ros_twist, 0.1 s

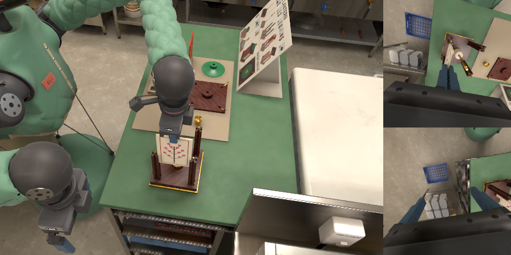R 491 -627 276, 0 0 -100, 0 100 0, 110. L 668 -392 266, 0 0 -100, 8 100 0, 3. Base. Camera 718 -836 896, -1 61 -80, 100 7 4

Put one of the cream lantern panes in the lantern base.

right_twist: {linear: {x: 0.000, y: 0.000, z: 0.000}, angular: {x: 0.00, y: 0.00, z: 0.00}}
right_gripper: {position: 0.110}
left_twist: {linear: {x: -0.003, y: 0.004, z: -0.161}, angular: {x: 0.00, y: 0.00, z: 0.00}}
left_gripper: {position: 0.000}
cmd_vel: {linear: {x: 0.000, y: 0.000}, angular: {z: 0.00}}
